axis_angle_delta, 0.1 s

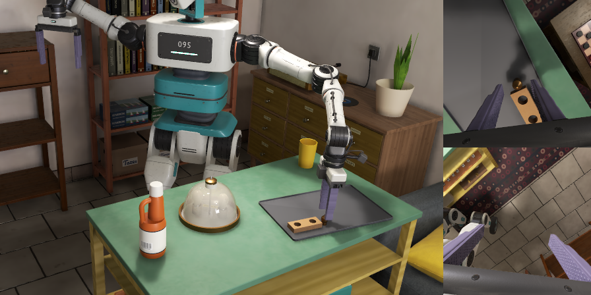R 279 -424 375, 0 0 -100, 0 -100 0, 128. L 473 576 54, 0 0 -100, 95 32 0, 54. Base. Camera 1951 534 914, -89 -19 -42, -23 97 5

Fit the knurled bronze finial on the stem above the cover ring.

left position: 0.1 -0.1 -0.4
